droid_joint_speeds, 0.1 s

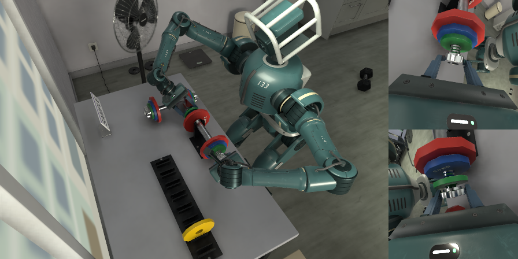R joints 122 31 -126 94 -17 74 135, 385 -62 927, -50 49 -72, 82 0 -57, 54. L joints 119 64 -118 99 -32 84 127, 386 228 933, -32 -65 -69, -91 0 42, 54. Torso joints 252. Base. Camera 724 669 1732, -29 -59 -75, -90 44 1

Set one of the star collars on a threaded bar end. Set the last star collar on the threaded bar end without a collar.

[-0.04, 0.05, -0.01, -0.04, 0.06, 0.10, 0.00, 0.67, 0.04, 0.12, 0.02, 0.07, -0.11, -0.02, -0.05, 0.67, 0.000, 0.000, 0.000, 0.00]
